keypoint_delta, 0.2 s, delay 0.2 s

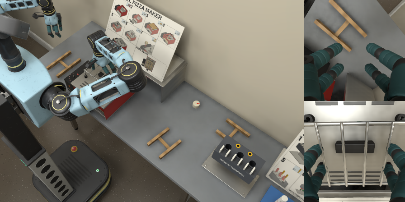R -231 1169 935, 0 100 1, -77 0 64, 94, tips 18 -54 132, 19 56 132, -19 56 132, -19 -54 132. L -507 1156 1194, 0 100 0, -4 0 100, 34, tips 19 25 131, 19 -25 131, -19 -25 131, -19 25 131. Base. Camera 2237, 0 84 54, 100 -1 0

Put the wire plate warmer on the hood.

R497503498491501512515501494t500519501i500469500m500471501r500529500 L500500500500500504500500495t500500500i500500500m500500500r500500501 B500500500
